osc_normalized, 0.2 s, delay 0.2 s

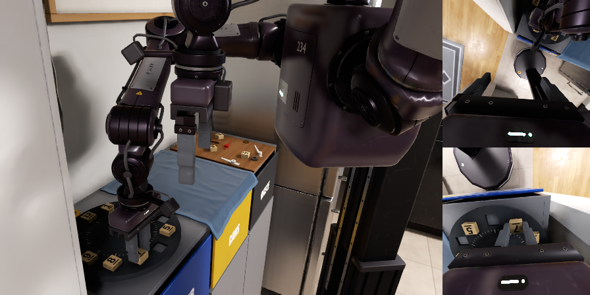R 438 33 58, 0 0 -100, 55 84 0, 27. L 330 161 341, 0 0 -100, -28 -96 0, 110. Base. Camera 365 605 553, -14 -90 -40, -99 14 5

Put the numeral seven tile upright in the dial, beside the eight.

[-0.001, 0.001, -0.022, 0.000, 0.000, 0.000, 0.69, 0.000, 0.000, 0.000, 0.000, 0.000, 0.000, -1.00, 0.000, 0.000, 0.000]
